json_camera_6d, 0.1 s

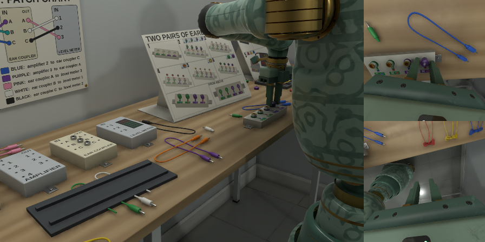R 606 -252 1275, -1 94 35, 62 -27 73, 25. L 312 -67 1216, 0 94 35, 83 -19 52, 26. Base. Camera 405, 0 -94 -35
{"right": {"position": [0.606, -0.252, 1.275], "rotation": [-0.781, -0.225, 0.583, 0.625, -0.265, 0.734], "gripper": 0.025}, "left": {"position": [0.312, -0.067, 1.216], "rotation": [-0.553, -0.290, 0.781, 0.833, -0.191, 0.519], "gripper": 0.026}, "base": [0.000, 0.000, 0.000]}

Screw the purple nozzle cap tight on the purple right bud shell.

{"right": {"position": [0.606, -0.252, 1.275], "rotation": [-0.781, -0.225, 0.583, 0.625, -0.265, 0.734], "gripper": 0.025}, "left": {"position": [0.311, -0.067, 1.216], "rotation": [-0.867, -0.172, 0.468, 0.499, -0.298, 0.814], "gripper": 0.026}, "base": [0.000, 0.000, 0.000]}
